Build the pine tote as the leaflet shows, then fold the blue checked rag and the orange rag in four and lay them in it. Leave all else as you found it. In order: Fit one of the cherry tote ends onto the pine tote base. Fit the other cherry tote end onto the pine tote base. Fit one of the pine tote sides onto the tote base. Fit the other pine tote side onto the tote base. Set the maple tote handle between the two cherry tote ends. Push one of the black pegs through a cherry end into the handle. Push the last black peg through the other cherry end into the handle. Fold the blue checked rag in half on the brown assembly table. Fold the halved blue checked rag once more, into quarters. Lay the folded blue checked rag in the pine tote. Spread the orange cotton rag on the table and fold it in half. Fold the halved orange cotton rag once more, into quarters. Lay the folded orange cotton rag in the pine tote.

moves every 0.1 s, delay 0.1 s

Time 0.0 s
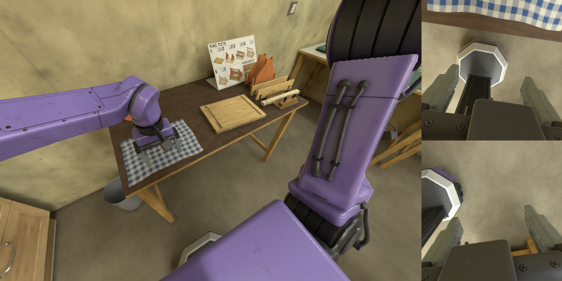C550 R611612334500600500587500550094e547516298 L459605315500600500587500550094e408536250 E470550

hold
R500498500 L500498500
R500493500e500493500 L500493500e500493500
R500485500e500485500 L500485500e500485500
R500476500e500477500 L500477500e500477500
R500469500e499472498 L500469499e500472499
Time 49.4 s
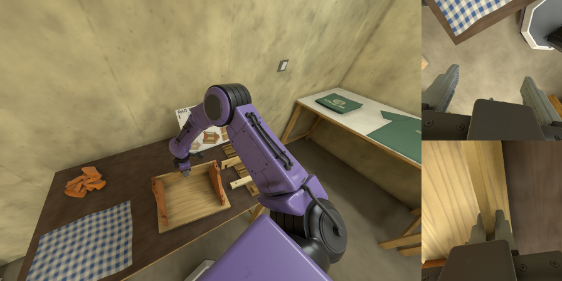C544 R465670354500600499467501594014e508550325 L377616222500600500598500480094e396584144 E462544

R500517500
R500516500
R500513500
R500508500
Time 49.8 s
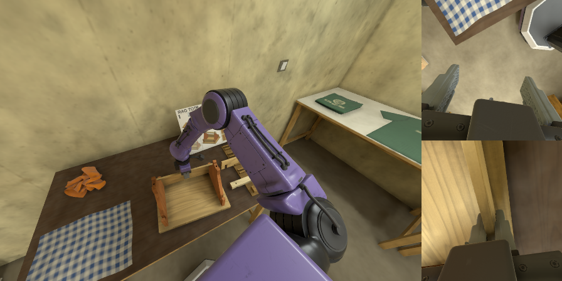C544 R465675354500600499467501594014e506553326 L377616222500600500598500480094e396584144 E462544

hold
hold
hold
R501502500499500499526
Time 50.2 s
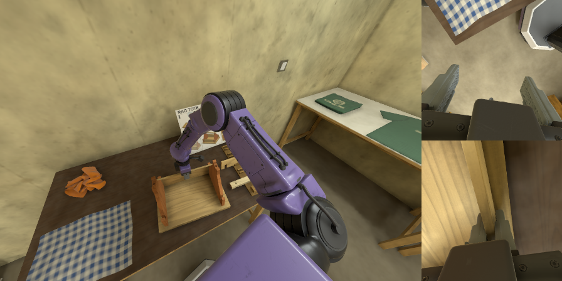C544 R465676355500600499467501594014e506554327 L377616223500600500598500480094e396584145 E462544

R501500500
R500499500
R500496500
R500490499
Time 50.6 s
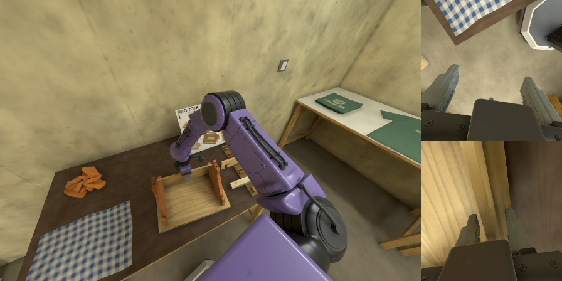C544 R465676354501600498467502594040e506554326 L377616222500600500598500480094e396584144 E462544

R500482500
R500468500
R500456500
R500446500
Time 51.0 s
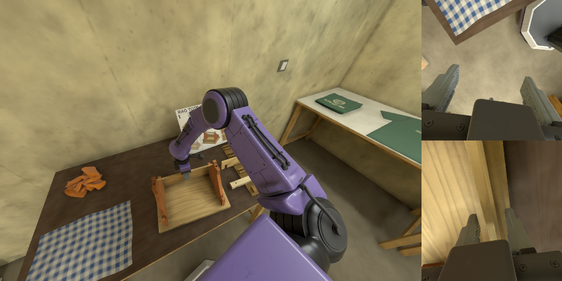C544 R465672354500600499467501594040e507551325 L377616222500600500598500480094e396584144 E462544

R501441500
R507439502500500500500
R516442505
R532455512
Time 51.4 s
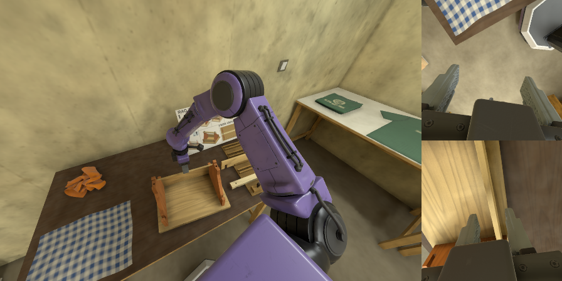C544 R466655354500600499467501594040e513539321 L377616222500600500598500480094e396584144 E462544

R547472518
R560491523500499500500
R566505525
R569513526
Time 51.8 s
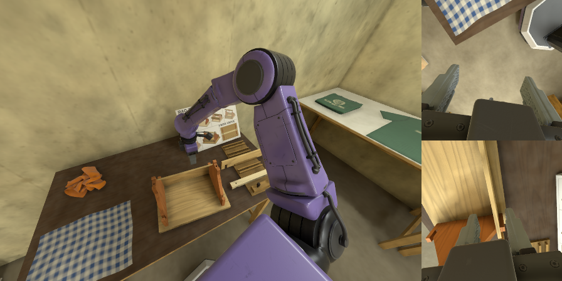C544 R480643360500600499467501594040e529531321 L377616222500600500598500480094e396584144 E462544

R569515526
R569516526500499499500
R569516526
R569516526
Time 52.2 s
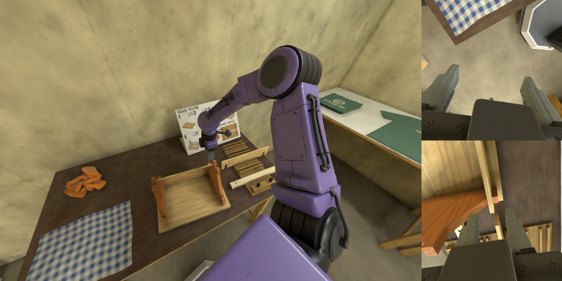C544 R499647367500600499466501594040e538532324 L377616222500600500598500480094e396584144 E462544

R569516526501499500500e544514510
R569516526
R569516526
R569516526
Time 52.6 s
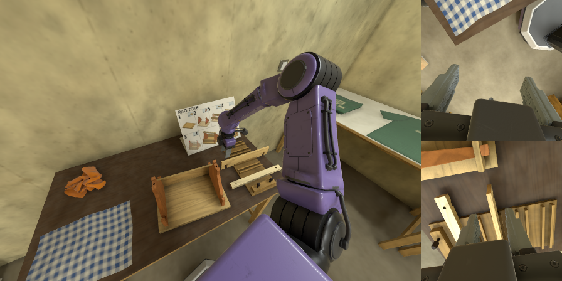C544 R520652376500600499465500594040e552537327 L377616222500600500598500480094e396584144 E462544

R568516526500499499500
R564516524
R557515521
R542516515
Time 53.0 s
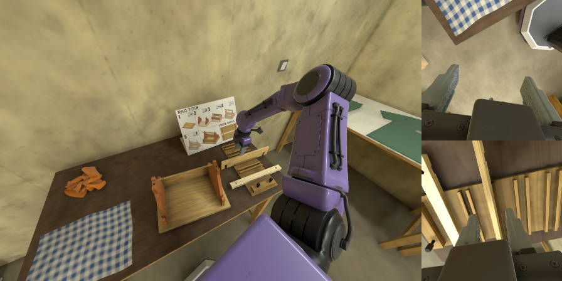C544 R544658385500600499464501593040e567545330 L377616222500600500598500480094e396584144 E462544

R526516510
R512513505
R504507502501500500500
hold
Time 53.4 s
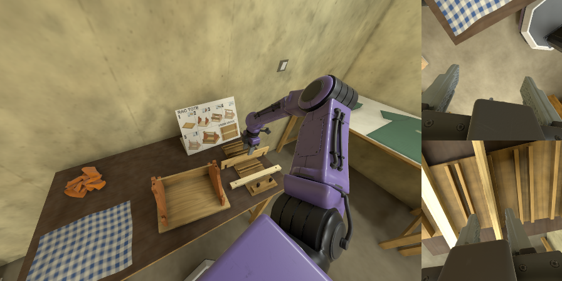C544 R552663388500600499464501593040e569549331 L377616222500600500598500480094e396584144 E462544

hold
hold
R498505499500499500500
R496511498
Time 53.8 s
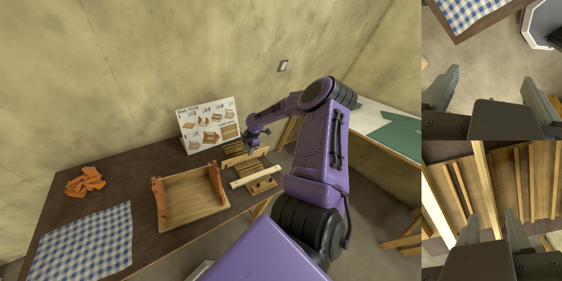C544 R552663388500600500464500593040e570549331 L377616222500600500598500480094e396584144 E462544

R496520498
R497526499500499500500
R499531499
R500532500
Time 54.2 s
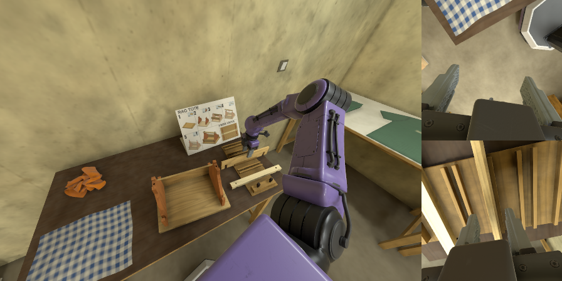C544 R551669388500600500463500593040e568553334 L377616222500600500598500480094e396584144 E462544

R500528500
R500521500
R500512500
hold
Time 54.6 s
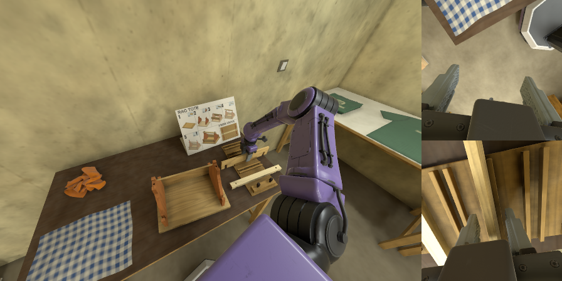C544 R551677388500600499463501593040e567558336 L377616222500600500598500480094e396584144 E462544

hold
R500501500500500500460
hold
hold
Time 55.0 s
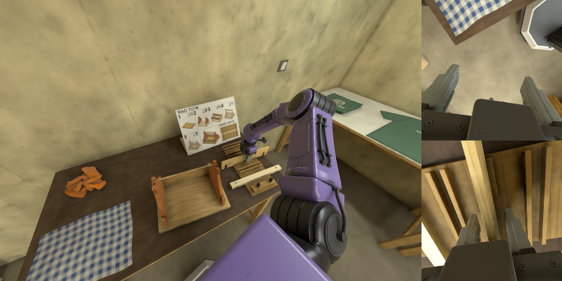C544 R551678388500600500462500593026e567559336 L377616222500600500598500480094e396584144 E462544

R500500499
hold
hold
R500500500
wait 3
Re503501499
Re512505497
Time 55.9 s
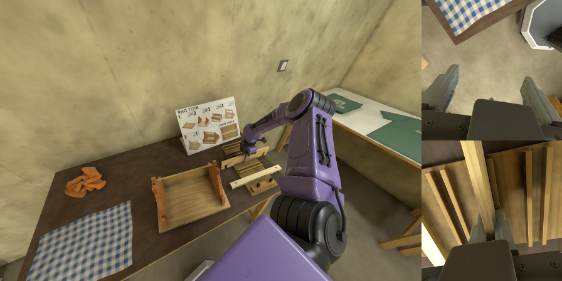C544 R551678388500600500462500593014e567559336 L377616222500600500598500480094e396584144 E462544

Re523511494
Re530516492
Re534521490
R500500500e534524489
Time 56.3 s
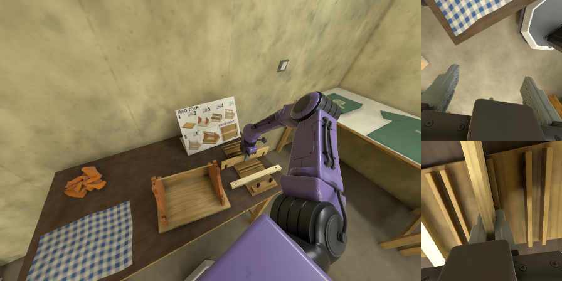C544 R551678388500600499462501593014e575563334 L377616222500600500598500480094e396584144 E462544

Re533527488
Re531531488
Re528530487
Re525530487
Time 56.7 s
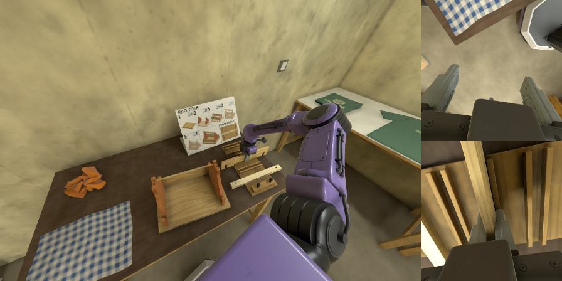C544 R551678388500600499462501593014e583569332 L377616222500600500598500480094e396584144 E462544

R501494500
R501486500e520518486
R504475493e531531474
R506466483e540557458
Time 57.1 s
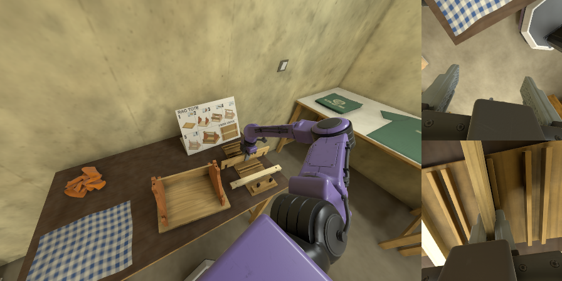C544 R551676388500600500462500593014e592579326 L377616222500600500598500480094e396584144 E462544

R511461469
R517458458500501500500
R524458450500502499500
R527458447
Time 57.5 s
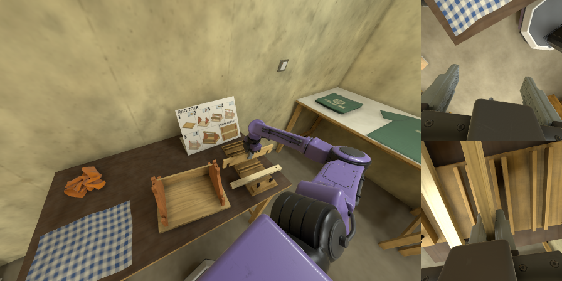C544 R554664379499600500463499593014e604601308 L377615222500600500598500480094e395584144 E462544

R528458445499502499500
R527459444499502499500e516513445
R524459442e514505447
R519459442499502499500e513498449
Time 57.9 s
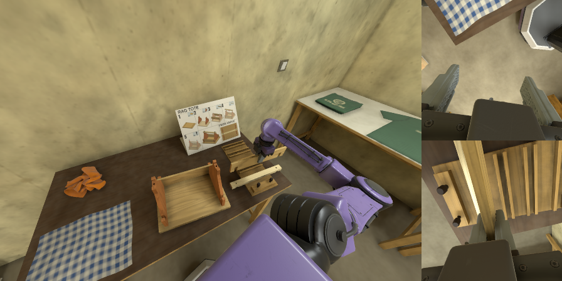C544 R563651362499600501465499594014e610608290 L377616222500600500598500480094e396584144 E462544

R505461441e512489456
R490465442498501499500e510483467
R470472451
R454480464
